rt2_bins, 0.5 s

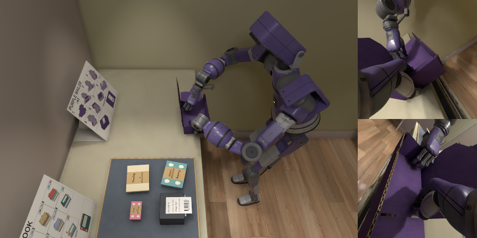R 487 -189 856, 28 -16 -95, 48 88 -1, 2, tips 13 36 123, 20 50 122, 4 55 124, -13 53 122. L 480 5 859, 11 1 -99, 5 100 2, 17, tips 14 -39 124, 21 -70 125, 4 -72 124, -13 -70 122. Base. Camera 717 965 2048, -10 -67 -74, -99 13 1

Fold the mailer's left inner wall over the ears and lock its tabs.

0 128 128 128 128 128 128 250 128 130 128 128 128 128 128 127 128 128 128 128 128 128 128 128 128 128 255 130 118 121 128 134 126 128 132 127 128 130 127 128 128 128
